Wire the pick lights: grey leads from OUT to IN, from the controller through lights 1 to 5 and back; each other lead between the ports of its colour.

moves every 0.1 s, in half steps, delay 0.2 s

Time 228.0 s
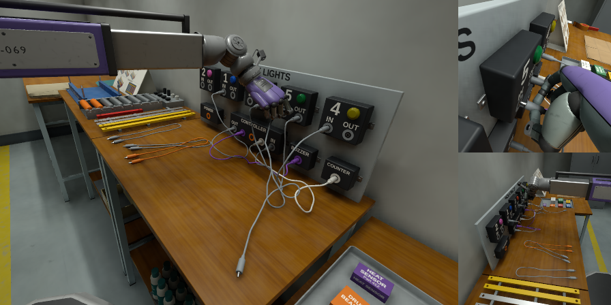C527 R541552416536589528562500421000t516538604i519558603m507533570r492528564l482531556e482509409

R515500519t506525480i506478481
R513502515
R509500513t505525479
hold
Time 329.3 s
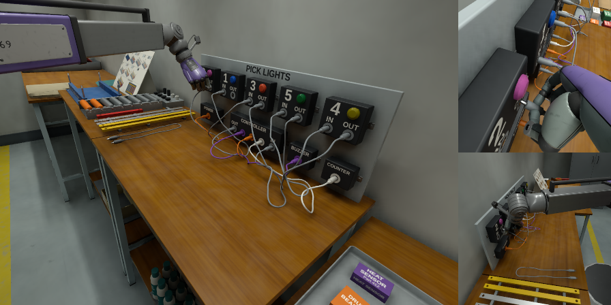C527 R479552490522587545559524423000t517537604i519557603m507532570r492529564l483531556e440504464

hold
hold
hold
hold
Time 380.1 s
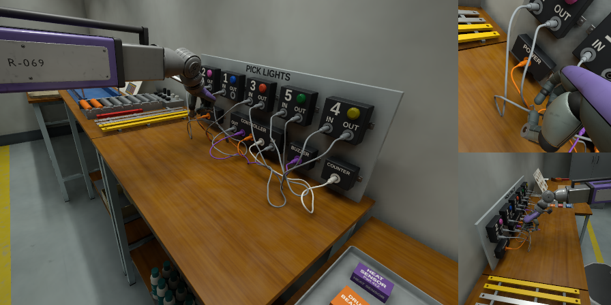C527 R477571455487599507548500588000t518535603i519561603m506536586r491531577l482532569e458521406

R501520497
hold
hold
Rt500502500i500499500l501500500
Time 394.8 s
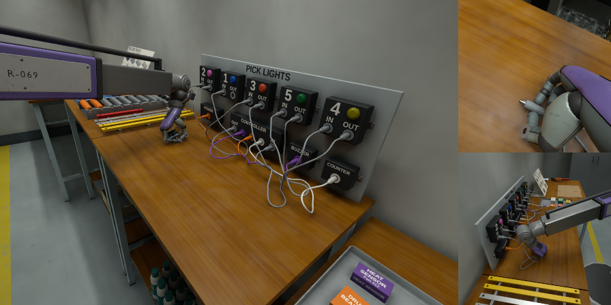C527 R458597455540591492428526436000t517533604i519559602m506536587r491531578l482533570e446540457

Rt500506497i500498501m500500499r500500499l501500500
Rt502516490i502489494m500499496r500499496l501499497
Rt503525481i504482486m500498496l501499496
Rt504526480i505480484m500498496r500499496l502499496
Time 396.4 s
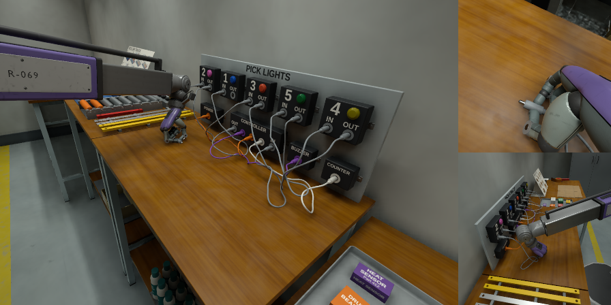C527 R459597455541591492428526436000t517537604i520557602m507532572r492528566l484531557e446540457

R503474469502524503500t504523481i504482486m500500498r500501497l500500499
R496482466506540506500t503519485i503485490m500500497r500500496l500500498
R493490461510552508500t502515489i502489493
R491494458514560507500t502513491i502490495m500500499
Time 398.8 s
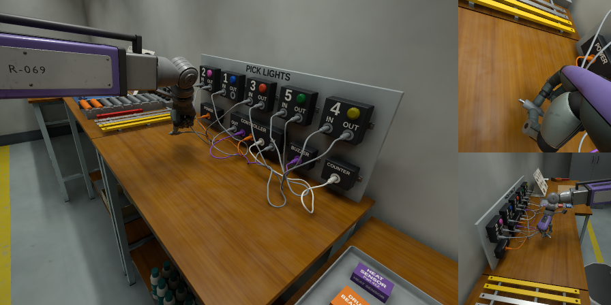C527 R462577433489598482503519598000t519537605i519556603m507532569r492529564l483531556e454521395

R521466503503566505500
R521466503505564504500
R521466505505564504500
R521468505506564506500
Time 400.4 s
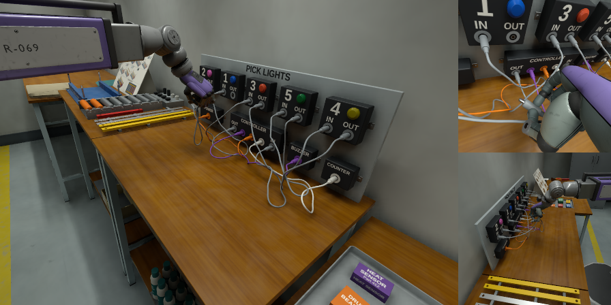C527 R481555445491593535598515484000t519537605i519556603m507532569r492529564l483531556e444506407

R540482531513564494500
R538486532510562493500
R537490530507556493500
R535494527506550494500
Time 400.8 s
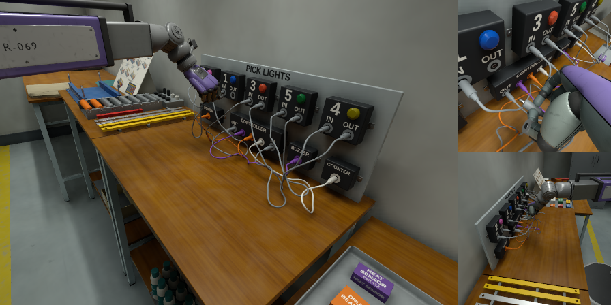C527 R489552451511590542584514447000t519537605i519556603m507532569r492529564l483531556e446505420

R530496523506542494500
R525500519502530496500
R527504518502516499500t503527478i506478481
R522504514t502523482i505481485m500500499r500500498l500500499
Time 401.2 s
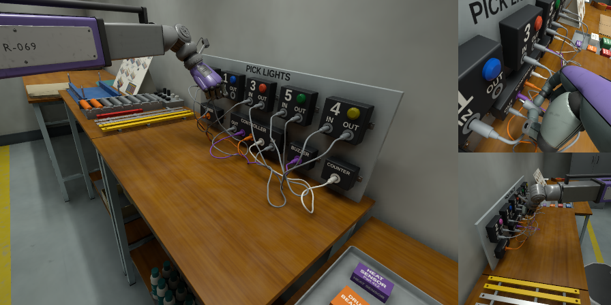C527 R496551456527588539565513425000t519537605i519556603m507532569r492529564l483531556e450506433

R514500507t501519486i503485488
Rt501515490i503488492
hold
Rm500500501l501500501
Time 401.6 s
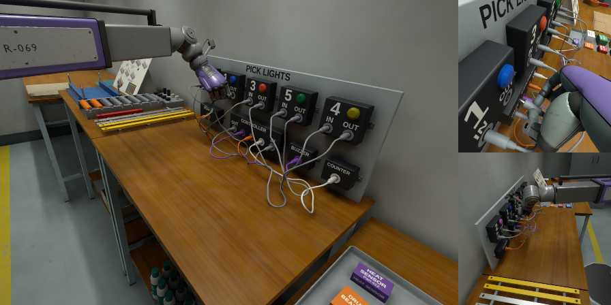C527 R499552459527588539564514424000t518537605i519557604m507532568r492529562l483531555e453506436

hold
hold
R505500504497498502500
R510500508496494505500
R514500510
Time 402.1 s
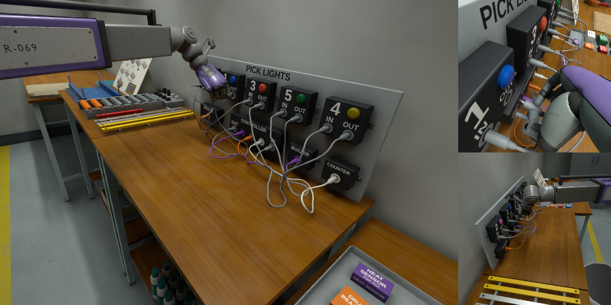C527 R499552459527588538564513424000t518537605i519557604m507532569r492529562l483531555e453506437

R512498507
R509498506
R508498504
R507496503
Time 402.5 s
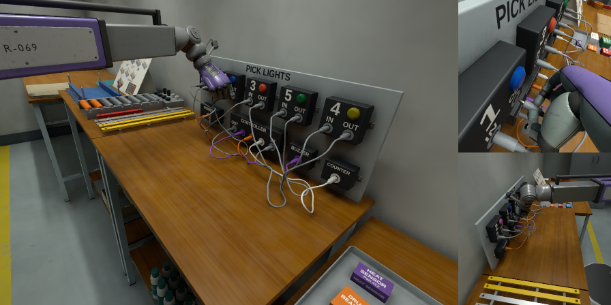C527 R501552461524589538565514426000t518537605i519557604m507532569r492529562l483531555e456506439

R504496499
R504494499
R506494498t502518487i503485489m500501501r499500500l501500502
Rt502521485i504483487
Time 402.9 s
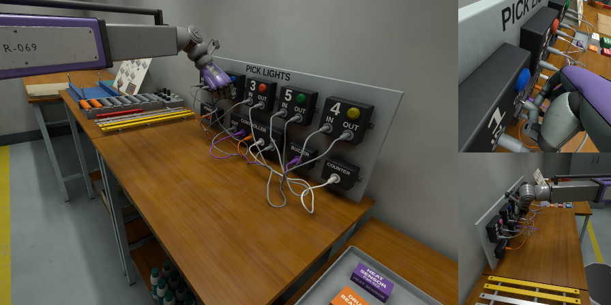C527 R502552462524589538565514426000t518537605i519557604m507532569r492529562l483531555e457506440

Rt503523482i504481485
Rt504525479i505479482
Rt505527477i506478480
Rt505528475i506477478
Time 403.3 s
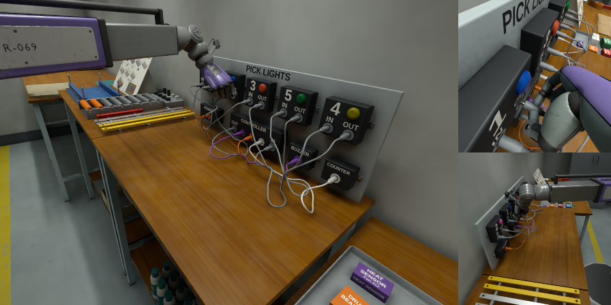C527 R503552462524589538565514426000t518537605i519557604m507533570r492528564l483531556e457505440

hold
Ri506477479
hold
hold
R505496497
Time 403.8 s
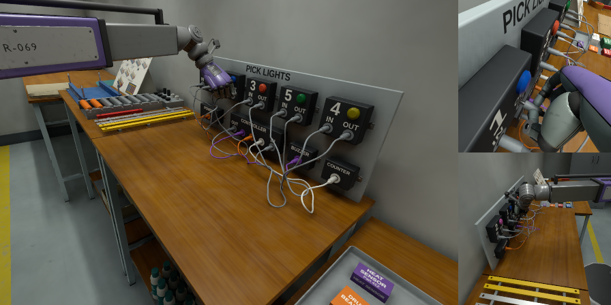C527 R503552462524589538566514426000t518537605i519557604m507533570r492528564l483531556e457505440

R506496498
R510496501
R512498504
R516498509
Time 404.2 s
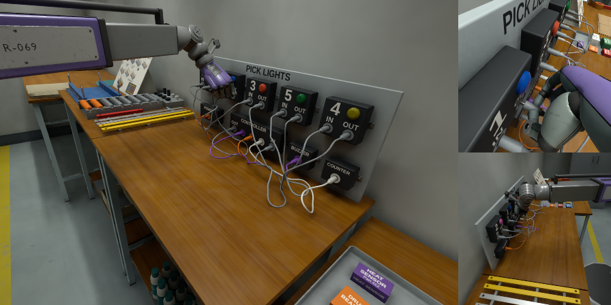C527 R503551462524589538566514426000t518537605i519557604m507533570r492528564l483531556e457505440

R517500510
R517500510
R516502509
hold
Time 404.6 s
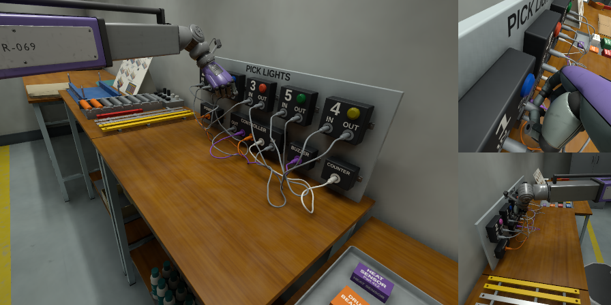C527 R504551463524589538565514426000t516538605i519557604m507533570r492528564l483531556e459505441

hold
R504500499
R499498496
R497498495
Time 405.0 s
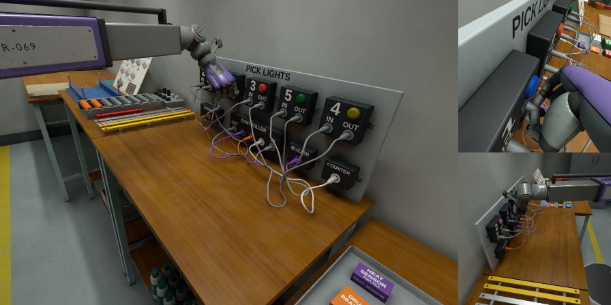C527 R505551463524589538565514426000t516538605i519557604m507533570r492528564l483531556e459505441

hold
hold
R499498496t505525479i505479482m500500499
Rt505521484i504483486r500500498l500500499
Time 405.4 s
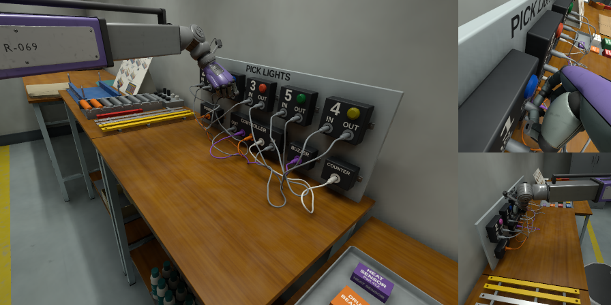C527 R504551463524589538565514426000t517538605i519557604m507533570r492528564l483531556e458505441

Rt504517488i503486490m500499498
Rt504518487m500500499
R501498497t504522483i504482486r500500499l501500501
R502498499t505524481i505480484m500500501
R503498501t502514492i502489493
Rt501500500i500501500m500500499l500500499
Rt500499500m500500499
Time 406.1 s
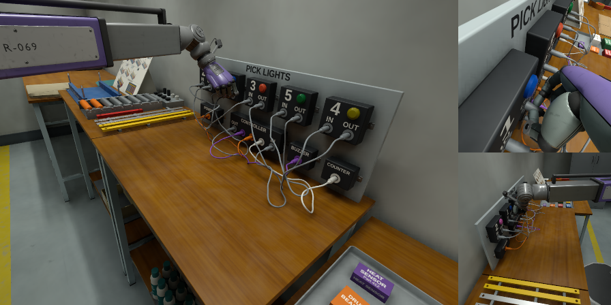C527 R504551463524589538565514426000t518537605i519557604m507532569r492528563l483531555e458505441

hold
R502500499t500498500i499501500
Rm500500501r500500501l500500501
Rt500494500i499506501m500500502r500500502l500500502
Rt500492500i499509501m500499506r500499505l500500505
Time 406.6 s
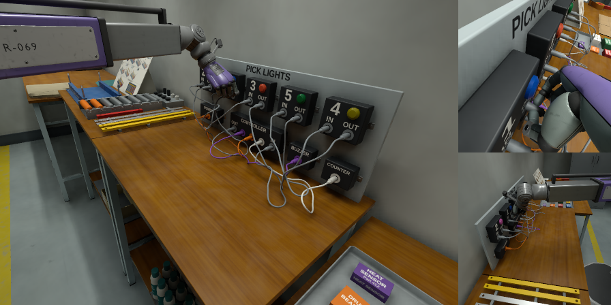C527 R505551463524589538565514426000t518536605i519559604m507532569r492528562l482531554e459505441

Rt500495500i499509501m500502510r499501508l500500507
Rt500499499i500503501l500501511
Ri500499500m500503509r499503508l500501506
Rm499503508l501500506
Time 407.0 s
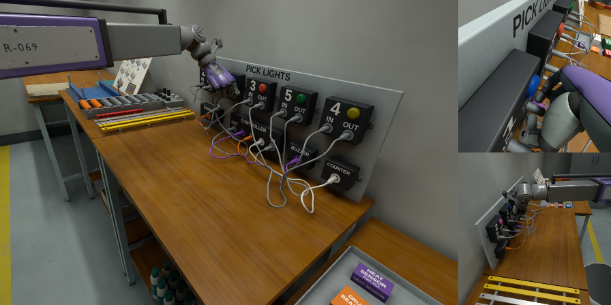C527 R505551464524589538565514426006t518529605i518568605m507532576r492528569l482531560e459505441

R494494492m499502507r500502504l500500505
R485486481m500501503r500501503
R468476466m500501502r500500502
R453466452r500500501l500501502
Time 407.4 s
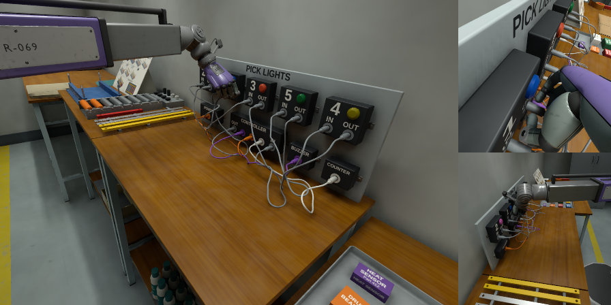C527 R504551463524589538565514426006t518530604i518566605m506535585r491531576l482531568e458504440

R439460442
R429458434
R420460428t500496500i500503500
R418464428t500492501i499507500
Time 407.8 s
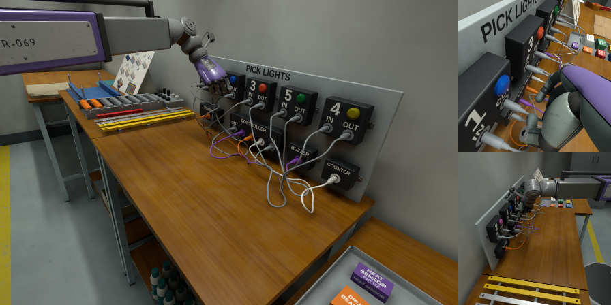C527 R495545454524589538565514426006t518530604i518566605m506536586r491531578l482532570e447499430

R416470429t499490502i498510500
R414472430t498489503i498511501
R416476433t498489505i498511506
R424478441t498490506i499508508
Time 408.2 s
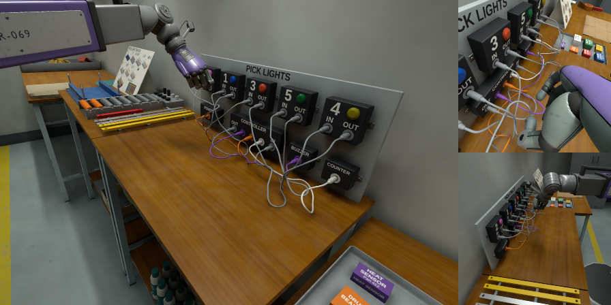C527 R479538441525589538566514426018t517522606i517574605m506536587r491531578l482532570e433494416

R438482450i499506507
R452484460t500496503
R469488472
R485494486
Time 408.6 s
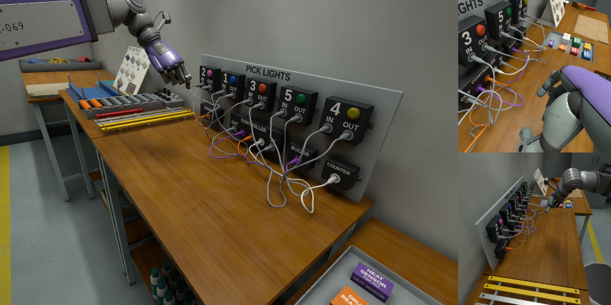C527 R465535430525589538565514426034t515511612i515584613m506536587r491531578l482532570e421492406

hold
R501500497t499500500
hold
hold
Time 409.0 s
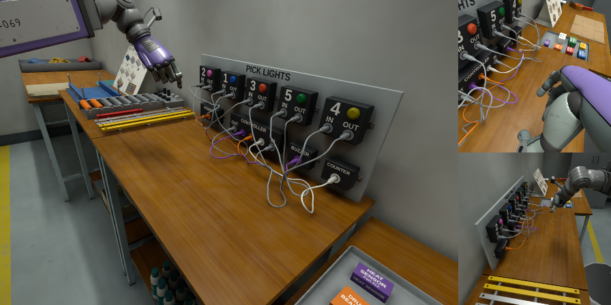C527 R462534428524589538565514426036t516510613i515585614m506536587r491531578l482532570e419491404

hold
hold
hold
hold
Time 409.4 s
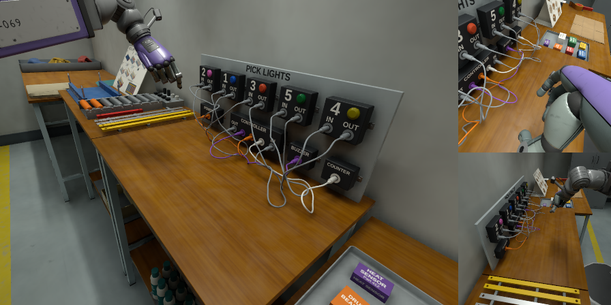C527 R462534428524589538565514426036t515510613i515585614m506536587r491531578l482532570e419491404

hold
hold
hold
hold
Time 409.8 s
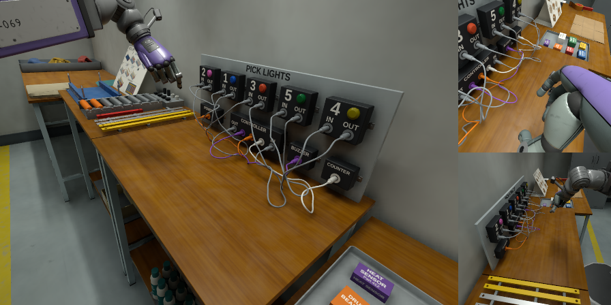C527 R462534428524589538565514426036t515510613i515585614m506536587r491531578l482532570e419491404

done
